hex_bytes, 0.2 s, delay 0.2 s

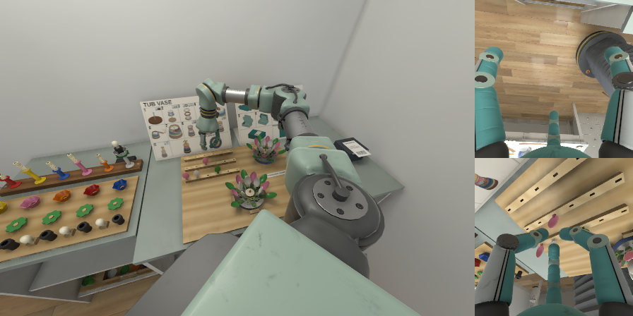R -137 468 555, -15 99 -7, 68 5 -73, 19, tips 0 -17 146, 16 9 146, -14 9 146. L -620 273 -7, 0 100 0, 63 0 78, 142, tips 0 82 147, 71 -41 147, -71 -41 147. Base. Head -51 45. Camera 613, 0 70 71, 100 0 0

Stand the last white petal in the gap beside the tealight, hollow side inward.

7EC7FC7FF800800800DEB8008008008008008008008008008077EA80B80080080000080080080080080080080080080089D97177D800800
